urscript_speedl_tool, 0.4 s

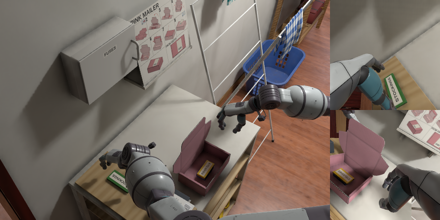R 299 1194 1022, -9 99 -5, -91 -6 40, 35, tips 21 30 153, 30 86 154, 6 86 154. L -187 1226 803, -2 100 -5, 81 -1 -59, 119, tips 21 14 152, 30 -128 154, 6 -130 155. Base. Camera 2094, 0 73 69, 100 0 0

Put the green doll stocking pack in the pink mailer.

speedl(in_tool([0.000, 0.000, 0.000, 0.00, 0.00, 0.00]), a=5) # right
rq_move(179) # right
set_thumb([0.000, 0.000, 0.000]) # right
set_index([0.000, 0.000, 0.000]) # right
set_middle([0.000, 0.000, 0.000]) # right
speedl(in_tool([0.004, 0.000, 0.038, 0.00, 0.01, -0.02]), a=5) # left
rq_move(1) # left
set_thumb([0.000, 0.000, 0.000]) # left
set_index([0.000, 0.000, 0.000]) # left
set_middle([0.000, 0.000, 0.000]) # left
set_base([0.000, 0.000, 0.000])
